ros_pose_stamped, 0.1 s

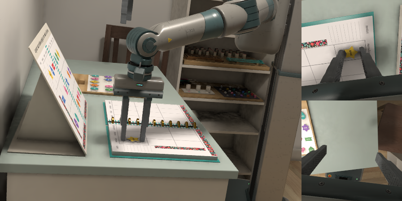R 625 -17 231, 0 0 -100, 0 -100 0, 128. L 435 869 27, 0 0 -100, 97 25 0, 41. Base. Camera 300 2033 478, 8 -96 -28, -99 -12 11
right_pose: {position: {x: 0.6246, y: -0.0166, z: 0.2315}, orientation: {x: 1.000, y: 0.000, z: -0.001, w: 0.001}}
right_gripper: {position: 0.1280}
left_pose: {position: {x: 0.4346, y: 0.8695, z: 0.0270}, orientation: {x: -0.613, y: -0.790, z: 0.000, w: 0.001}}
left_gripper: {position: 0.0413}
base: {forward: 0.0000, left: 0.0000, turn_left: 0.000}

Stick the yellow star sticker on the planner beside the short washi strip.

right_pose: {position: {x: 0.6247, y: -0.0166, z: 0.2314}, orientation: {x: 1.000, y: 0.000, z: -0.001, w: 0.000}}
left_pose: {position: {x: 0.4342, y: 0.8693, z: 0.0291}, orientation: {x: -0.613, y: -0.790, z: 0.000, w: 0.001}}
left_gripper: {position: 0.0483}
